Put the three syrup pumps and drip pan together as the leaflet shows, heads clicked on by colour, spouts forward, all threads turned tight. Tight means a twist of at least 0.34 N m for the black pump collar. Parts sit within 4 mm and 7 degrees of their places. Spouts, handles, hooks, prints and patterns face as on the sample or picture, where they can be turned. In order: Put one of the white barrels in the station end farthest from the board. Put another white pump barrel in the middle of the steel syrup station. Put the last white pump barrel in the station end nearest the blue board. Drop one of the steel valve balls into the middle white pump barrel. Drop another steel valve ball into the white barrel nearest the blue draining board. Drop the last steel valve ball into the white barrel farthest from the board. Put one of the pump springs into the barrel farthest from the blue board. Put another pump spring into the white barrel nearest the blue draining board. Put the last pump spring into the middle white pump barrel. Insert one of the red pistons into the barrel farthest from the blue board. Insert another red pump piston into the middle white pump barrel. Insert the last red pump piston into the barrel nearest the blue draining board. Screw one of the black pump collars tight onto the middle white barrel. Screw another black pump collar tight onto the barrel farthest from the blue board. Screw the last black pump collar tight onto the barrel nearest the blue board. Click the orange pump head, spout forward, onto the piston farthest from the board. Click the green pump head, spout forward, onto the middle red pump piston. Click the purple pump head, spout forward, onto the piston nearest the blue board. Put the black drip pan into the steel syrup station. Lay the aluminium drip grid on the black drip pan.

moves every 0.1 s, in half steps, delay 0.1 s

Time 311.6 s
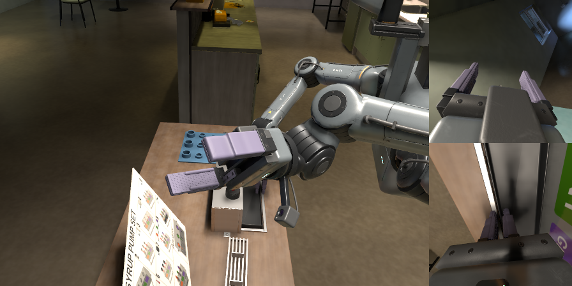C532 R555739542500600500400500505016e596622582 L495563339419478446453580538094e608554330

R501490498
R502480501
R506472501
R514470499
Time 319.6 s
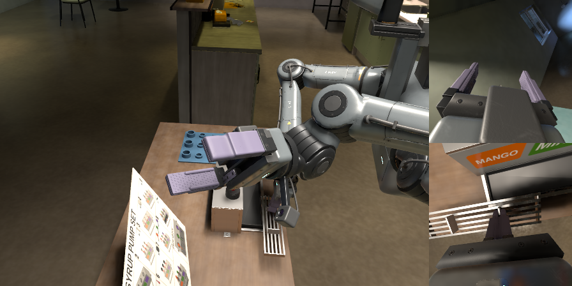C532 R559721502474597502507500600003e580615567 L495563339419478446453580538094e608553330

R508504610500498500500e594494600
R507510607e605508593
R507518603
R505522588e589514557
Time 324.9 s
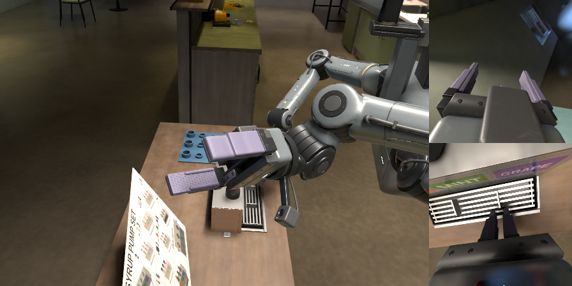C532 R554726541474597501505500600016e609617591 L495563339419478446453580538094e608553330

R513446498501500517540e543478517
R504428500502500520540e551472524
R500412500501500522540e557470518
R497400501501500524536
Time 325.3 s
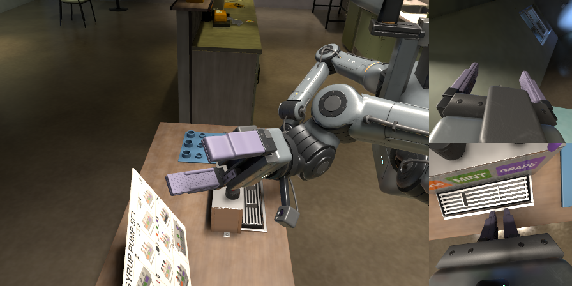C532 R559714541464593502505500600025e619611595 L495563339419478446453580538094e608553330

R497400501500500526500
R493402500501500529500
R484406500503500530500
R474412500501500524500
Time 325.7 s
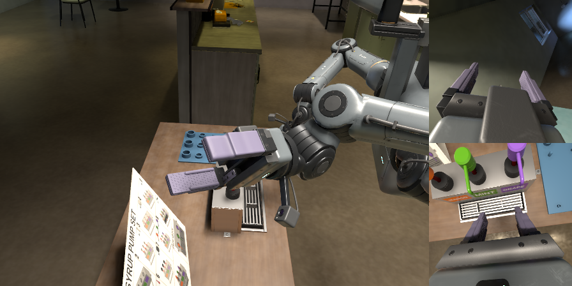C532 R557689541444583503505500600061e637606600 L495563339419478446453580538094e608553330

R468420502502500520500
R463434503501500517500
R461450502501500514500
R468468502499500509500
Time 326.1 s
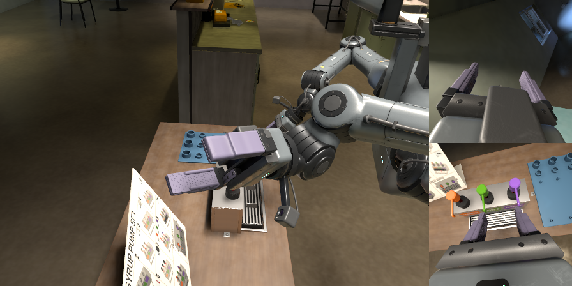C532 R551674541433574504505500600061e640604600 L495563339419478446453580538094e608553330

R478484501500500504500
R490494501501500503500
hold
hold
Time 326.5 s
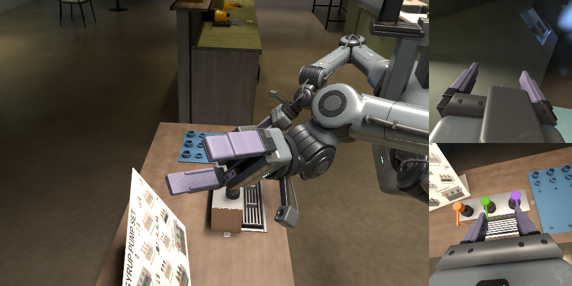C532 R546669542430571504505500600061e639603600 L495563339419478446453580538094e608553330

hold
hold
hold
hold
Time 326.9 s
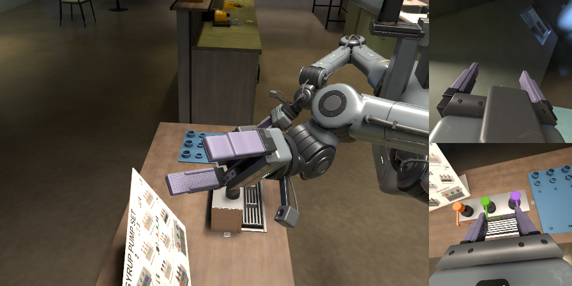C532 R546669542430571504505500600061e639603600 L495563339419478446453580538094e608553330

hold
hold
hold
hold
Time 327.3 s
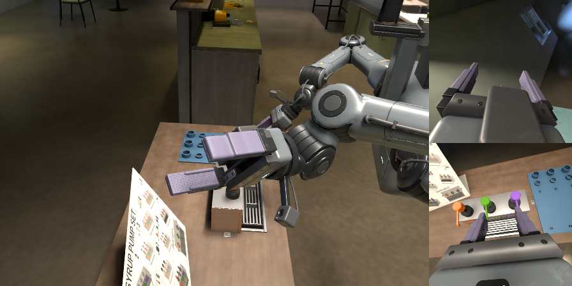C532 R546669542430571504505500600061e639603600 L495563339419478446453580538094e608553330

done
